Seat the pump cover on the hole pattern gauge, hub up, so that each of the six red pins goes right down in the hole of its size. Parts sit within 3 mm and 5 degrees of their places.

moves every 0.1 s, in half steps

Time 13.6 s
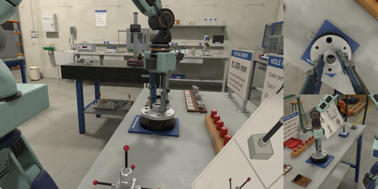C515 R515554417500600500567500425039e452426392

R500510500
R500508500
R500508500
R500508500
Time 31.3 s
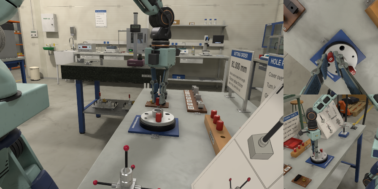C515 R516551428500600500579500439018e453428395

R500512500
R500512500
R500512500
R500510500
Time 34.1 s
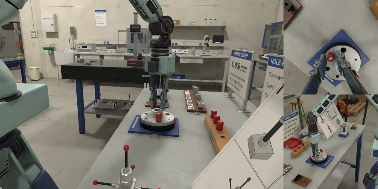C515 R516557428500600500579500439026e455430396

R525456493502508499500
R553460488503520497507
R577476484505528496500
R589490482505532496500
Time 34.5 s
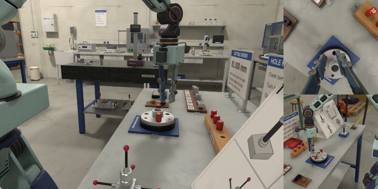C515 R526548426502600502571500429034e457430394

R595500480504532494500
R595500482506534492500
R593500480506534492500
R595500480506534492500
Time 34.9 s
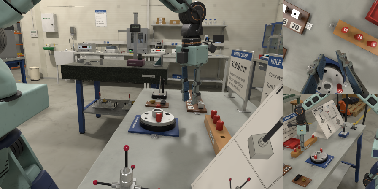C515 R546548422507600504551500414033e466439394

R589504482504532492500
R577508484502528493500
R554514490502520493500
R530520494502510495500
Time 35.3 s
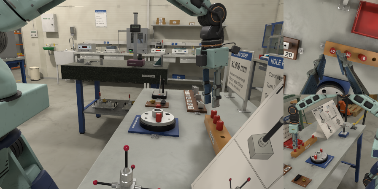C515 R563550418512599504532500405033e474449395

R511514496
R504506499
hold
hold
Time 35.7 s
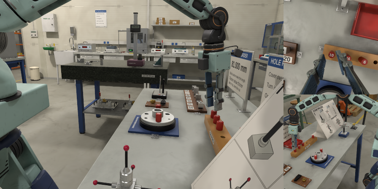C515 R564552418513599504530500405033e475451395

R502510499
R504522499
R504532499
R504532499
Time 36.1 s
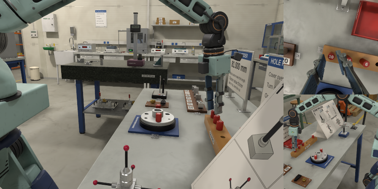C515 R565556418513599504531500405033e476453395

R501522497
R499512498
R500504500
hold
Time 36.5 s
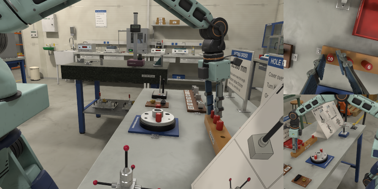C515 R565559417514599504531500405033e477454395

hold
R500500500500500500467
hold
hold
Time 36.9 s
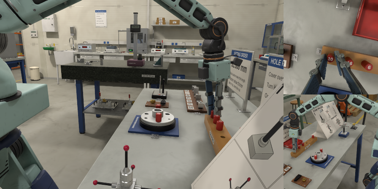C515 R565559417513599504531500405020e477454395

hold
hold
hold
R500494500
